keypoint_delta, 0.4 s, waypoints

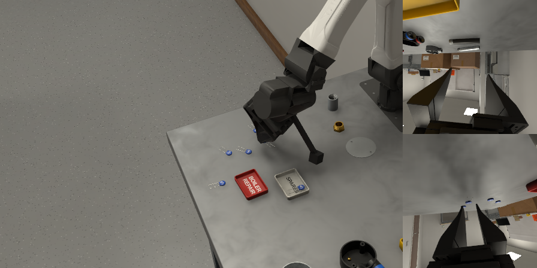R 10 939 990, -56 70 44, -61 0 -79, 27. L 285 822 425, -84 55 -6, -2 -14 -99, 75. Camera 960, -10 67 73, 99 14 0

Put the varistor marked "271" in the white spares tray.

R499508502500499500500499500 L500500500
